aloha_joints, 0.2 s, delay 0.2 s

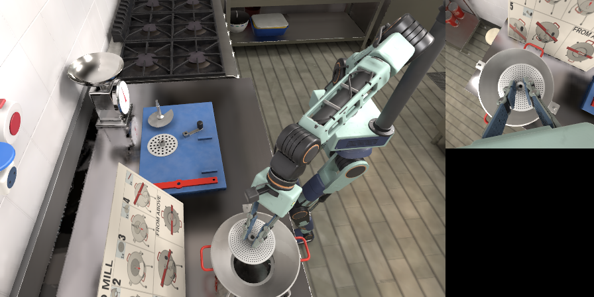R joints -77 40 -41 82 33 45 166, 470 508 197, 30 27 -91, 68 -73 1, 21. Torso joints 400. Base. Camera 582 785 881, -8 -64 -77, -99 11 1
[-1.340, 0.699, -0.719, 1.426, 0.569, 0.785, 2.904, 0.15, 0.400, 0.000, 0.000, 0.000]

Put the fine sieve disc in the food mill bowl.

[-1.334, 0.770, -0.664, 1.428, 0.611, 0.696, 2.882, 0.00, 0.400, 0.000, 0.000, 0.000]
